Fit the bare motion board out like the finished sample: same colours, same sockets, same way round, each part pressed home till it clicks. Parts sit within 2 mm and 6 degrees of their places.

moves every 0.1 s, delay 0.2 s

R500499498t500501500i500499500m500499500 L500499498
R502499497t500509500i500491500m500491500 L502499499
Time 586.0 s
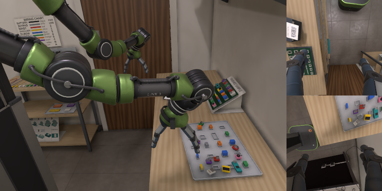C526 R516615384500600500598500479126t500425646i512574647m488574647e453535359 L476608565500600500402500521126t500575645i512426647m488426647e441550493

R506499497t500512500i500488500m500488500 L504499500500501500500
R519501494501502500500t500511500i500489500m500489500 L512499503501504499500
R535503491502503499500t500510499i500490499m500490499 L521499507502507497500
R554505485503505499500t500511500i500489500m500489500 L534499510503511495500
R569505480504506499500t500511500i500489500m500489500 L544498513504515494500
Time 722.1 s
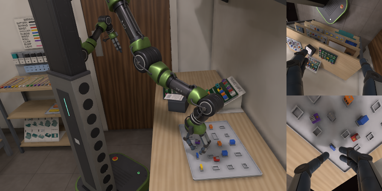C526 R544652420508600494580490440024t500479645i512520647m488520646e498563470 L444588640537588469494535593126t500575645i512426647m488426647e383576579

R498518500t500501500i500499500m500499500
R498513500500499500500t500505498i500495499m500496499
R499508500t500502499i500498499m500499499
R498504500t500506498i500495498m500495499
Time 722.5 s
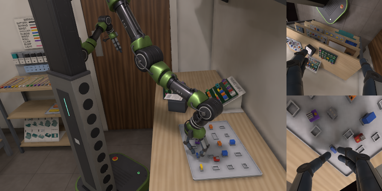C526 R544658420508600494580490440015t500484645i512515647m488516646e500561468 L444588640537588469494535593126t500575645i512426647m488426647e383576579

R499501500t500509497i500493498m500493498
Rt500509497i500493498m500493498
Rt500496502i500503501m500502501
Rt500492503i500505502
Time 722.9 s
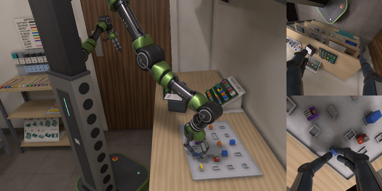C526 R544660420508600494580490441006t500489643i512511645m488512645e501560467 L444588640537588469494535593126t500575645i512426647m488426647e383576579

Rt500491503
Rt500496501
Rt500504500i500496500m500497500
Ri500494500
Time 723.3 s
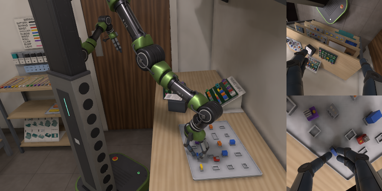C526 R544660420508600494580490441011t500485645i512514647m488513646e501560467 L444588640537588469494535593126t500575645i512426647m488426647e383576579

Rt500505500m500496501
Rt500505500i500494499m500496500
Rt500505500i500494499m500496500
Rt500501500i500499500m500495500
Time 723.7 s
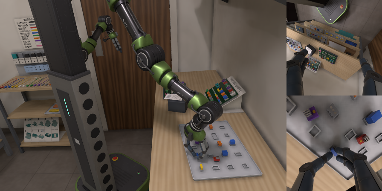C526 R544660420508600494580490441005t500488645i512510647m488511646e501560467 L444588640537588469494535593126t500575645i512426647m488426647e383576579

Rt500502499i500498499m500499500
Rt500507497i500494497m500496498
Rt500512494i500490495m500494496
Rt500512494i500489495m500493496
